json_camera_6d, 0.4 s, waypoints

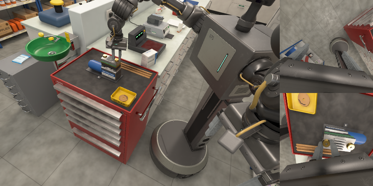R -137 -204 917, -10 69 71, -99 -11 -4, 24. L 187 139 339, -10 69 72, -21 -72 66, 110. Camera 1576, 10 -69 -72
{"right": {"position": [-0.137, -0.204, 0.917], "rotation": [-0.053, 0.713, -0.699, -0.993, -0.110, -0.036], "gripper": 0.024}, "left": {"position": [0.187, 0.139, 0.339], "rotation": [-0.973, 0.085, -0.217, -0.210, -0.718, 0.663], "gripper": 0.110}}

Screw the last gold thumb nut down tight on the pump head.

{"right": {"position": [-0.136, -0.204, 0.917], "rotation": [-0.848, 0.315, -0.425, -0.520, -0.650, 0.555], "gripper": 0.000}, "left": {"position": [0.188, 0.139, 0.339], "rotation": [-0.973, 0.084, -0.217, -0.210, -0.718, 0.663], "gripper": 0.110}}
